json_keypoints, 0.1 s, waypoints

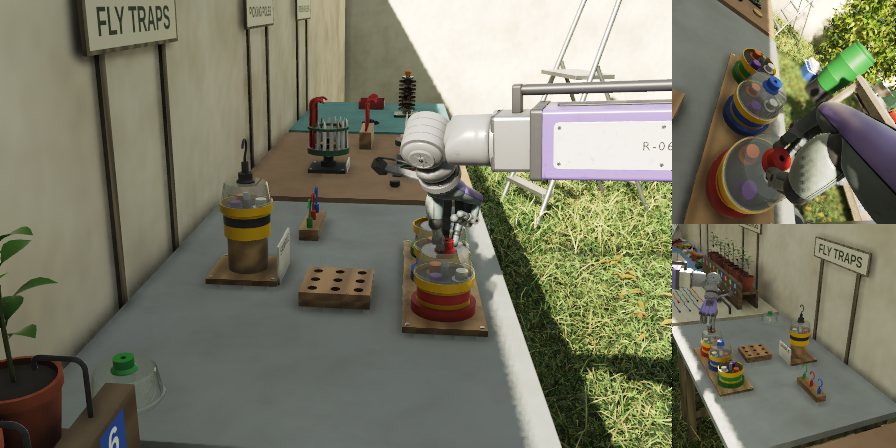R 476 -295 136, -4 -4 -100, -50 -86 6, 19, tips 16 29 121, 23 64 123, 6 63 122, -8 29 64, -17 31 57. Base. Camera 624 820 521, 3 -95 -30, -100 -4 0
{"arm": {"points": [481.3, -290.0, 256.1, 485.9, -278.3, 135.2, 466.3, -312.2, 137.5], "thumb": [16.5, 29.3, 121.4], "index": [23.5, 63.7, 122.7], "middle": [6.5, 63.5, 122.4], "ring": [-7.9, 28.7, 64.4], "little": [-16.8, 31.0, 56.6]}, "base": [0.0, 0.0, 0.000]}

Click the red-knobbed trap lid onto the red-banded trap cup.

{"arm": {"points": [477.3, -296.3, 254.4, 480.1, -288.2, 134.1, 467.6, -309.8, 135.0], "thumb": [17.5, 49.3, 114.3], "index": [22.4, 53.1, 119.7], "middle": [5.6, 52.6, 118.5], "ring": [-8.2, 29.1, 62.9], "little": [-16.0, 31.0, 57.8]}, "base": [0.7, 0.7, 0.000]}
